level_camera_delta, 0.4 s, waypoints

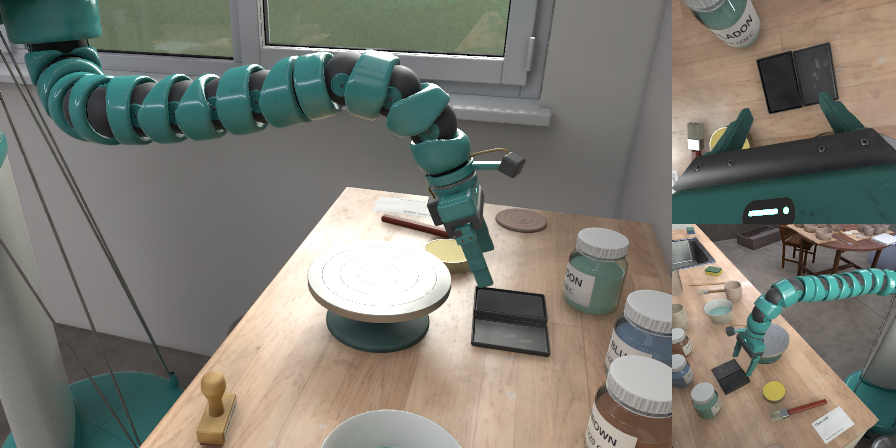R 212 417 726, 40 91 -11, -25 0 -97, 93. Camera 501, 0 44 90, 100 0 0

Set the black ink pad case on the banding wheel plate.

R519562495501500501500
